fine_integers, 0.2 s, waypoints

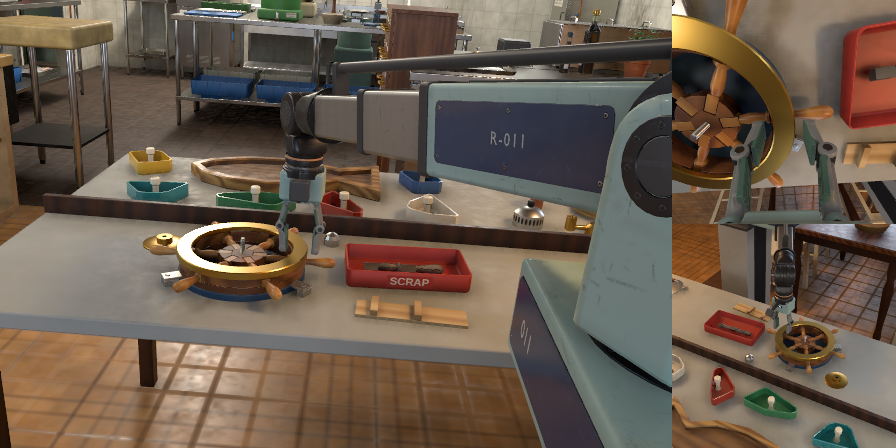R 400 -631 67, 0 1 -100, -100 2 0, 44. Base. Camera 288 393 500, 5 -93 -36, -100 -7 7
39981,-63125,6732,-21893,22434,58,4374,0,0,0

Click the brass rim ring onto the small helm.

38260,-62350,10052,-21894,22436,56,4371,-14,0,0
